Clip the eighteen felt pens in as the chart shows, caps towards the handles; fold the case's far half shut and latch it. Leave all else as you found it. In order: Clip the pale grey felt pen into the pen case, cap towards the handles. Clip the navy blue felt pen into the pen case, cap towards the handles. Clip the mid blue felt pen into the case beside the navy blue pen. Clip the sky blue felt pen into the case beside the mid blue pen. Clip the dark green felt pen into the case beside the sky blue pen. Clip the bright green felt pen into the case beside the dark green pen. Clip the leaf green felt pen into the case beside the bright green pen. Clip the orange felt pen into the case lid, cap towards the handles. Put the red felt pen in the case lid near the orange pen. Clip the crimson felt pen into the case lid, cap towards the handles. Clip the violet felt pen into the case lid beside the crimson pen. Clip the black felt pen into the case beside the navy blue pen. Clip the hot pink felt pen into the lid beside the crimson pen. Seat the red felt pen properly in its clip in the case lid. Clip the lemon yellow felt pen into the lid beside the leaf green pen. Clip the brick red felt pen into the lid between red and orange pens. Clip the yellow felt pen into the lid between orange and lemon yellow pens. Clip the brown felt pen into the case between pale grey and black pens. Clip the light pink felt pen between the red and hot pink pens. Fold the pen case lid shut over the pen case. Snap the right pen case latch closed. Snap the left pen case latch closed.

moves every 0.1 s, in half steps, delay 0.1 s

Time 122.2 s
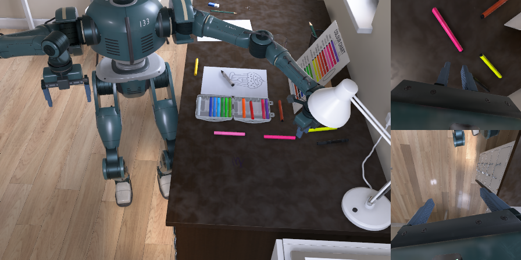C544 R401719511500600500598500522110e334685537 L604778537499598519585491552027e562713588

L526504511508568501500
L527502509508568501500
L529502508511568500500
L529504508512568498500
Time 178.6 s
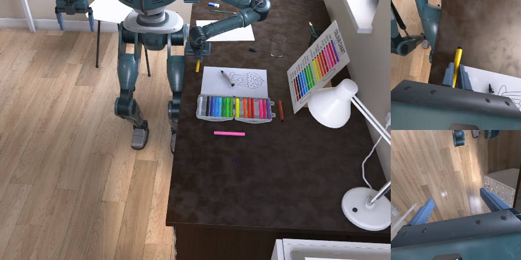C544 R384719623500600500600500494110e327685666 L508783662502590543600501493012e572720674

L541486441
L536486448
L527486461
L519488475
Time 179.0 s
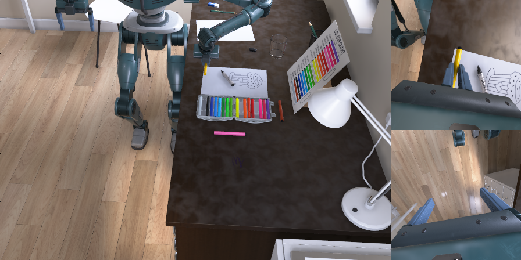C544 R384719623500600500600500494110e327685666 L516779651502590543600501494012e572718674

L509492489
hold
L500500500
hold
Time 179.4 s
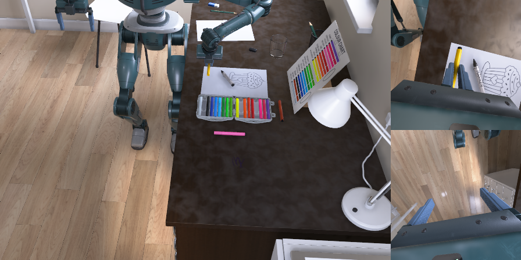C544 R384719623500600500600500494110e327685666 L517778649502590543600501494012e572718674

B502500500
B510500500
B525500501
B539500502
L500502496 B547500502
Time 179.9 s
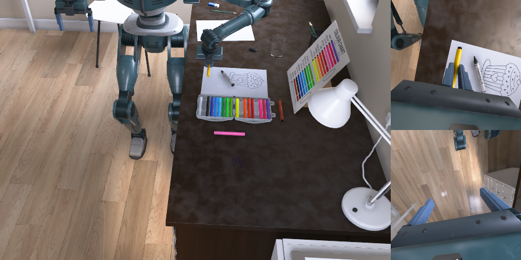C544 R384718617500600500600500495110e326685657 L517778643502590543600501494012e572718665

B546501502
B537501502
B520500501
hold
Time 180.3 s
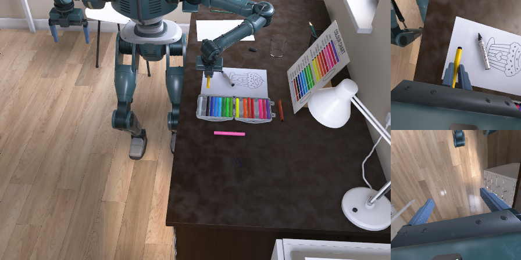C544 R384719597500600500600500495110e326685640 L516779625501590544600501494012e571718650

hold
hold
hold
hold
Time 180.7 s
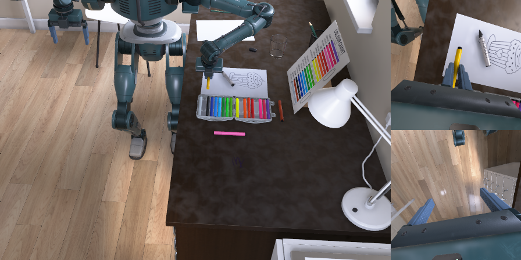C544 R384719598500600500600500495110e326685641 L516778625502590543600501494012e571718650

hold
L514498486
L532494470
L552488452
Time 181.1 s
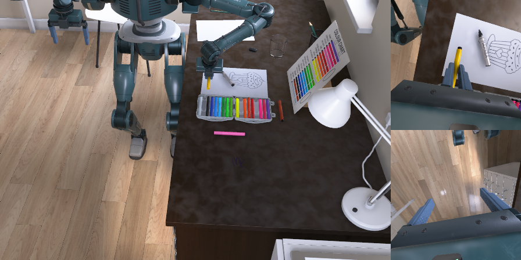C544 R384719598500600500600500495110e326685641 L518778623502590543600501494012e571717650

L564482440
L570482434
L570484434499500497500
L570488434
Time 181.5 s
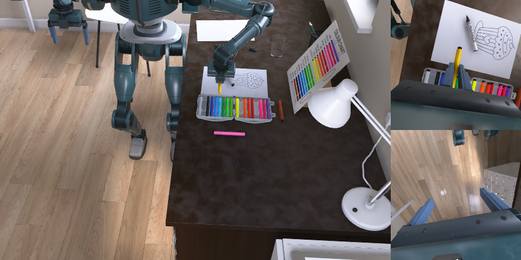C544 R384719598500600500600500495110e326685641 L532775611501590544600501495012e571716649

L570492434
L572498434
L570502434501502498500
L564508440
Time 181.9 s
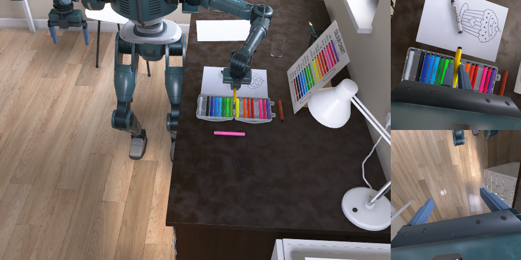C544 R384719598500600500600500495110e326685641 L547773596501590544600501495012e567717642

L553514448
L538520466499500497500
L521522480
L510516491
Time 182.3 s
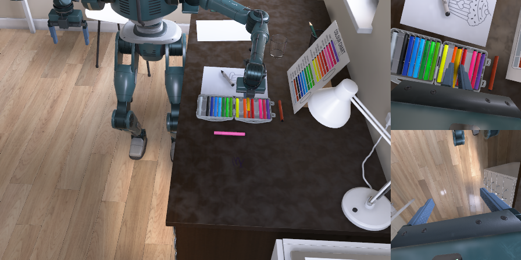C544 R384719598500600500600500495110e326685641 L557776587502590544600500495012e564719636

hold
L500502500
hold
hold
hold
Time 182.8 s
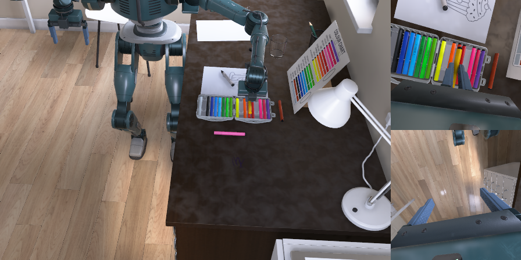C544 R384719598500600500600500495110e326685641 L557778586502590544600500495012e563719636

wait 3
L501516518
L504534532498502499500e518500529
L506542533e516500524
L504538523499502502500
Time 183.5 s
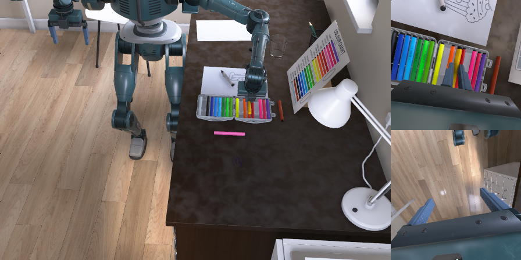C544 R384719598500600500600500495110e326685641 L558783591503590543600499494012e566719640

L502530512
L501522503
L500518500
L500516500
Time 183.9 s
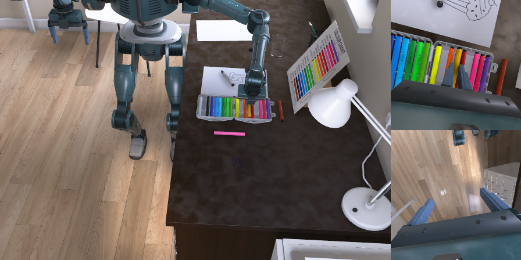C544 R384719598500600500600500495110e326685641 L558789593503590543600500493012e566721641

hold
L500508500
hold
hold
L500500500
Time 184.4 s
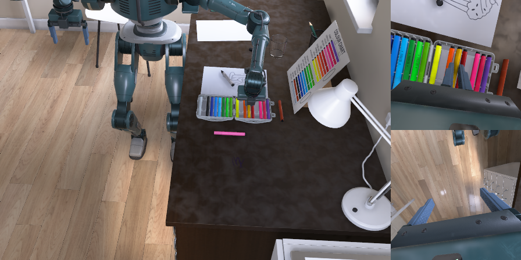C544 R384719598500600500600500495110e326685641 L558789593503590543600500493012e566721641

L500492500
L496486500
L485482500
L469488502
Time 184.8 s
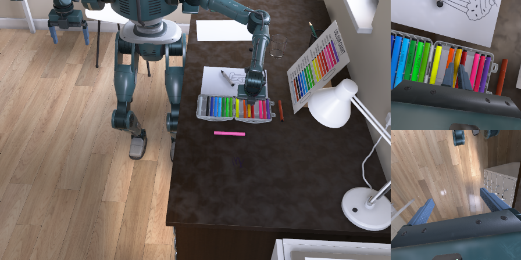C544 R384719598500600500600500495110e326685641 L558787593503590543600500493012e566720641

L458496502
L467504502
L482510501
L494512500
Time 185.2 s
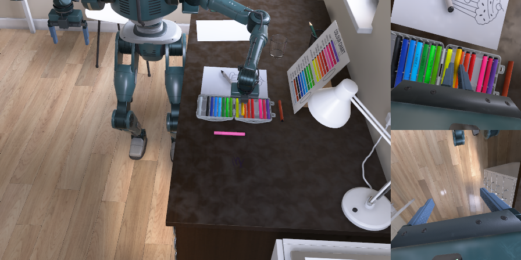C544 R384719598500600500600500495110e326685641 L551787593503590543600500493012e566721641

L498508499
L500504500
hold
hold
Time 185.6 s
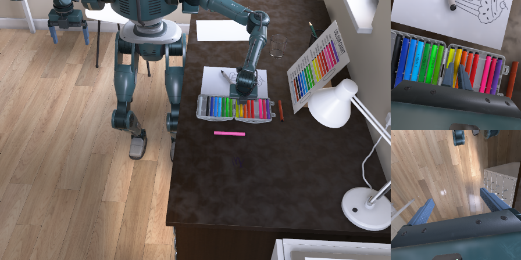C544 R384719598500600500600500495110e326685641 L550788593503590543600500493012e566722640

hold
L500500500500500500510
L500500500500500500505
hold
hold
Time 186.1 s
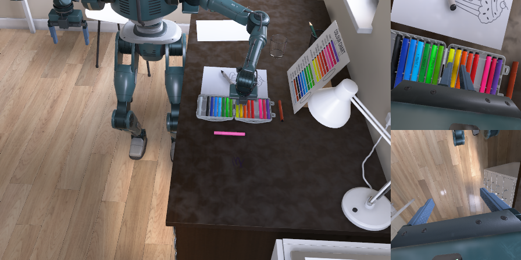C544 R384719598500600500600500495110e326685641 L550788593503590543600500493017e566722640

L500498500
L500494500
L501490503
L501488509
L501490509
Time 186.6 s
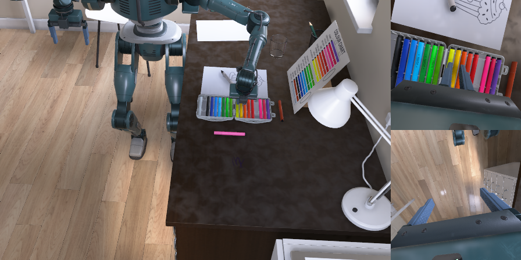C544 R384719598500600500600500495110e326685641 L550787594503590543600500493017e566721641

hold
hold
hold
L500500500500500500483
hold
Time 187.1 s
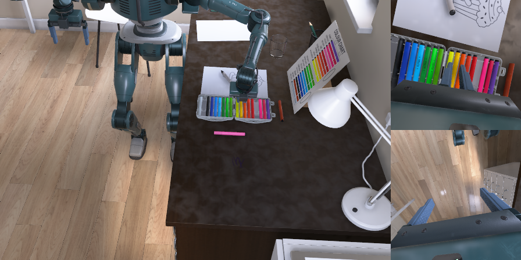C544 R384719598500600500600500495110e326685641 L550786594503590543600500493016e567721642

hold
hold
L500506500
L500514500
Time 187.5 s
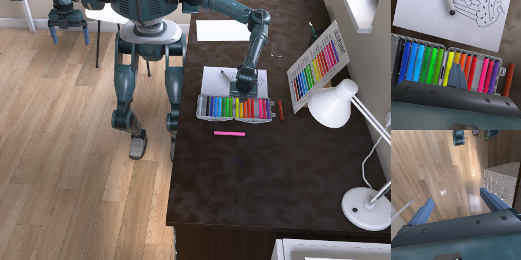C544 R384719598500600500600500495110e326685641 L550786594503590543600500493000e567721642

L500518500
L500516500
L497516501
L497516501
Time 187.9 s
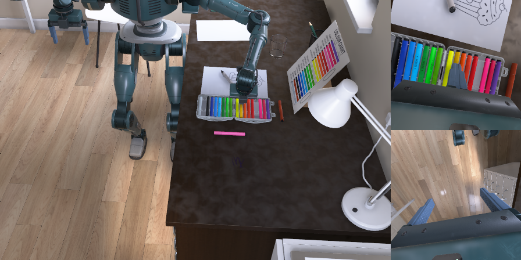C544 R384719598500600500600500495110e326685641 L550789594503590543600500493000e566722641

L499514502
hold
hold
L502492501499500502527
L509470499497500501500
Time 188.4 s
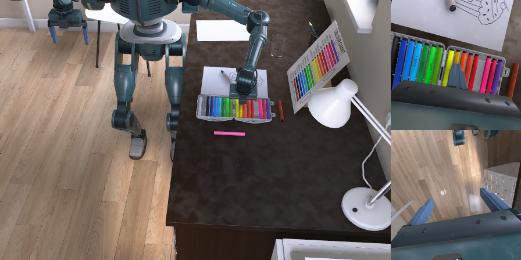C544 R384719598500600500600500495110e326685641 L550789594503590543600500493002e566722642

L535450493489500500500
L562444486480500501500
L585462483473498502500
L598484482469498502500
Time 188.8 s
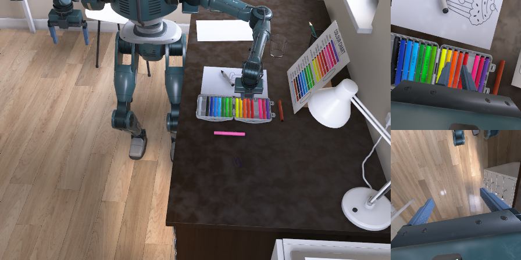C544 R384719598500600500600500495110e326685641 L559779592502594533600500493027e571717649

L603498481469498502500
L603502481470500501500
L592508481472500499500
L578514484474498500500
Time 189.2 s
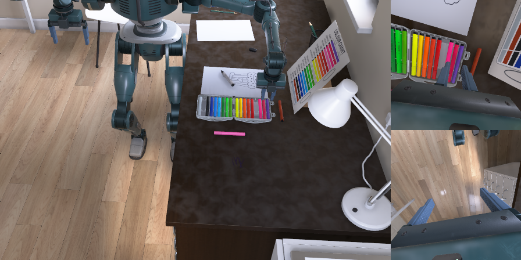C544 R384719598500600500600500495110e326685641 L581779588500599512600500494027e574714656

L554522490483498500500
L530524495490500498500
L510516496
hold
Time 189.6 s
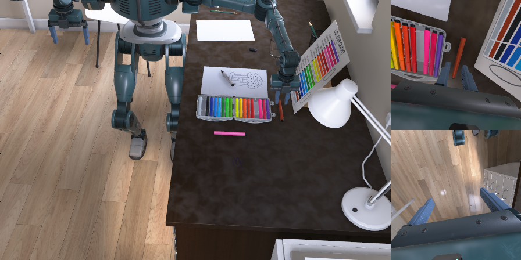C544 R384719598500600500600500495110e326685641 L591783586500600500600500495027e574714658

hold
hold
L500516494
L501534487499500502500e493508480
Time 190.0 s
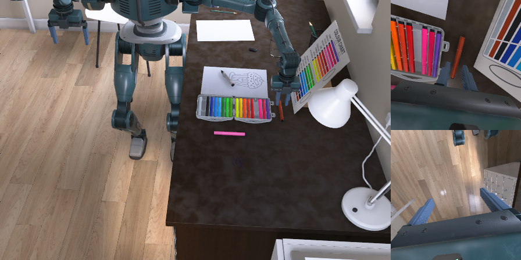C544 R384719598500600500600500495110e326685641 L591784585500600500600500495027e574715657

L502544486
L503540488
L500532494
L499518497
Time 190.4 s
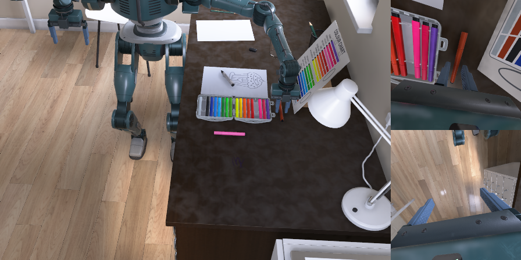C544 R384719598500600500600500495110e326685641 L591793583499600500600501495027e572718653

L500508500
hold
hold
hold
L500500500500500500480
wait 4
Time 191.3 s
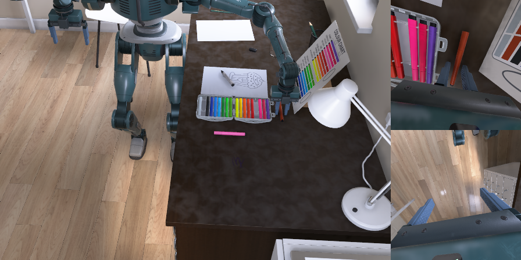C544 R384719598500600500600500495110e326685641 L591794583499600500600501495027e572718653

hold
hold
hold
hold
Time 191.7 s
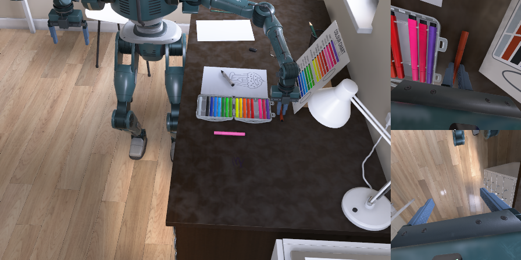C544 R384719598500600500600500495110e326685641 L591794583499600500600501495011e572718653

hold
L498486499500502500500
L491464501500508500500
L478448502500524500500
L458444507500548500500
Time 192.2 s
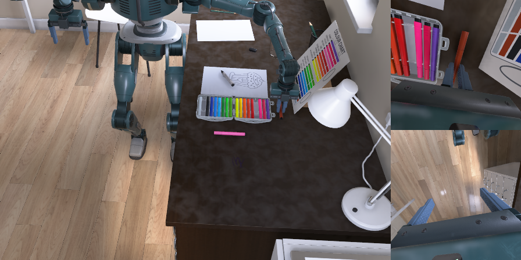C544 R384719598500600500600500495110e326685641 L589787583499600500599500487011e573716655

L445452508500564500500
L439466507502568501500
L439476507502570501500
L439484507500570500500
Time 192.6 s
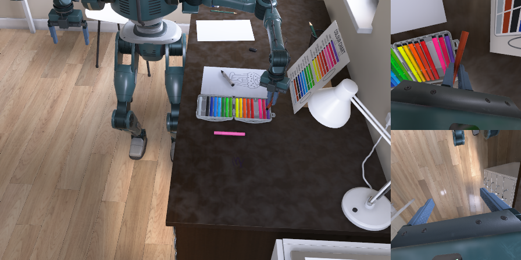C544 R384719598500600500600500495110e326685641 L577779585500600500581500441011e575713659

L439486507499568502500
L438488509501568503500
L439490507500568500500
L439492507500568500500
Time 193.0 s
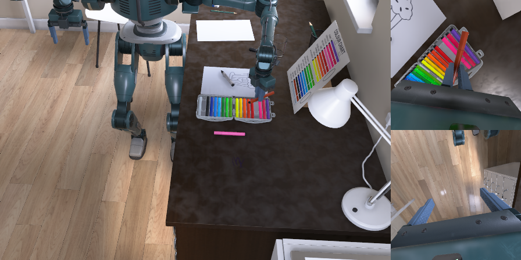C544 R384719598500600500600500495110e326685641 L562776587500600500536500407011e575712660

L438492509500570500500
L441492508500570500500
L439494507500568500500
L439494507500568500500e498496488
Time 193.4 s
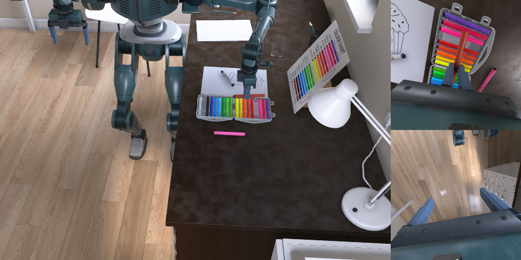C544 R384719598500600500600500495110e326685641 L550775589500600500491500400011e575713659

L439494507500568500500
L439494507499568502500
L440498510502568501500
L440500510500568500500
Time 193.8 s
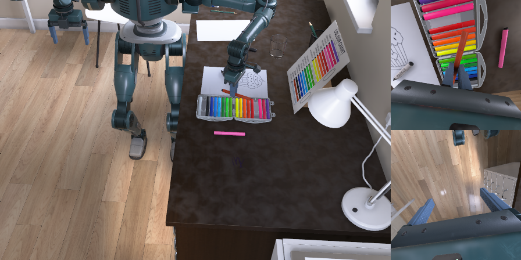C544 R384719598500600500600500495110e326685641 L536774591500600500438500421011e574713656

L438500509500570500500
L439500507499568502500
L439502507499568502500
L438506509500570500500
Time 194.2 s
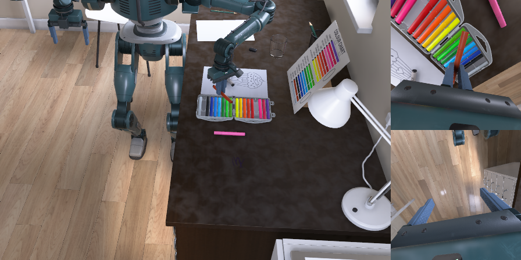C544 R384719598500600500600500495110e326685641 L524774593499600499410499456011e572715651

L442508509500566500500
L448510507500558500500
L458514507499546502500
L471518503499532502500
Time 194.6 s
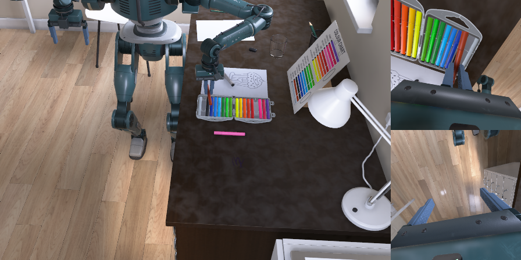C544 R384719598500600500600500495110e326685641 L513777595499600499400499501011e569718645

L484516502500520500500e494502489
L493508501e497494492
Le499496497
hold
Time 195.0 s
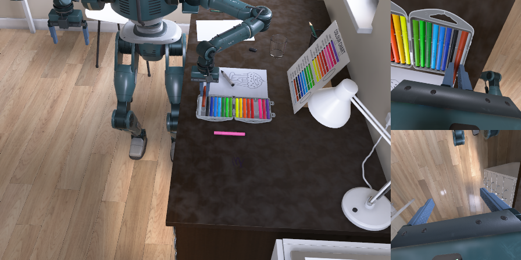C544 R384719598500600500600500495110e326685641 L511778595499600499400499507011e568718644

hold
L500518500
L500538500
L500548500498498499500
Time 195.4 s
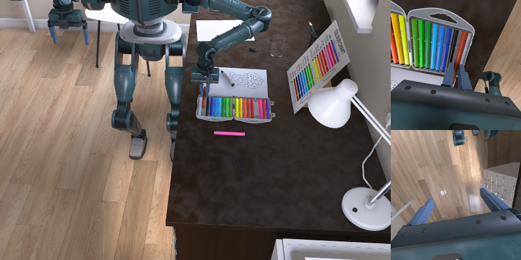C544 R384719598500600500600500495110e326685641 L511782595499600500400499507011e568719644

L500544500
L500532500
L500518500
L500506500
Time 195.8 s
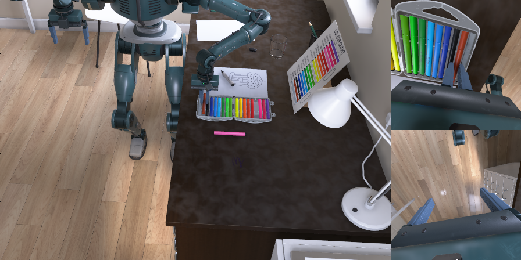C544 R384719598500600500600500495110e326685641 L511789595500600499400500506011e567722643

hold
hold
L500500500501500498516
hold
L500500500500500500500
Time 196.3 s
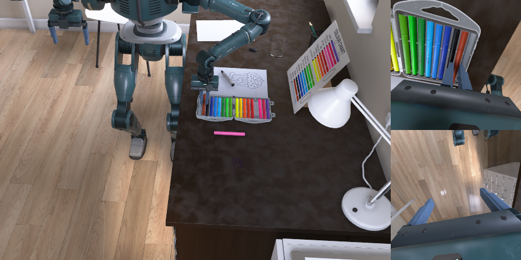C544 R384719598500600500600500495110e326685641 L511789595500600499400500506020e567722643

hold
L501486498500498500500
L502464494500494500500
L510448480500480500500
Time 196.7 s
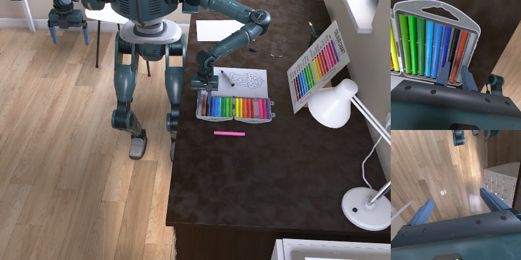C544 R384719598500600500600500495110e326685641 L511787594500600499400500505027e567721643

L526448459502456501500
L534460443502440501500
L536478437500434500500
L539490436500432500500
